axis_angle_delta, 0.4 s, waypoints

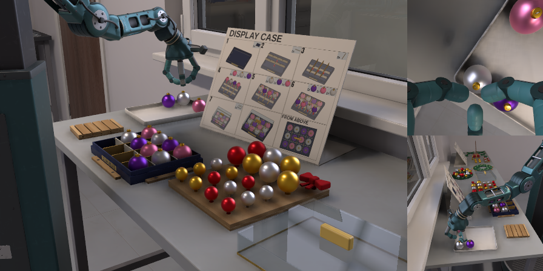R 519 -397 75, 5 -9 -99, -52 85 -10, 17, tips 0 -17 136, 14 8 136, -15 9 137. Base. Camera -1078 -404 449, 94 -3 -33, -4 -100 -3

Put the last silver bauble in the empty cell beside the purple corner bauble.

position: 0.1 0.0 -2.8; gripper: 1.8; thumb: 0.0 0.0 0.0; index: 0.0 0.0 0.0; middle: 0.0 0.0 0.0
base: 0.0 0.0 0.0
